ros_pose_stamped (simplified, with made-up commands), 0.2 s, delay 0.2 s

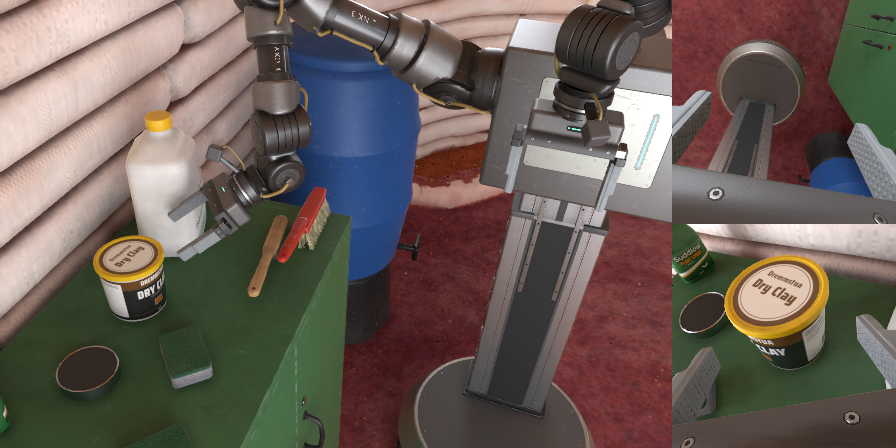R 443 -638 134, 57 -66 -49, -76 -65 -2, 110. L 383 -59 330, 0 0 -100, 0 -100 0, 110. Camera 1143 -115 768, -77 -26 -59, -34 94 3
right_pose: {position: {x: 0.4435, y: -0.6385, z: 0.1339}, orientation: {x: 0.781, y: -0.368, z: 0.461, w: 0.205}}
right_gripper: {position: 0.1100}
left_pose: {position: {x: 0.3830, y: -0.0588, z: 0.3297}, orientation: {x: -1.000, y: 0.000, z: 0.001, w: 0.000}}
left_gripper: {position: 0.1100}

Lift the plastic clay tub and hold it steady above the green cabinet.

right_pose: {position: {x: 0.4429, y: -0.6384, z: 0.1340}, orientation: {x: 0.784, y: -0.356, z: 0.465, w: 0.208}}
left_pose: {position: {x: 0.3826, y: -0.0589, z: 0.3298}, orientation: {x: -1.000, y: 0.000, z: 0.000, w: 0.000}}
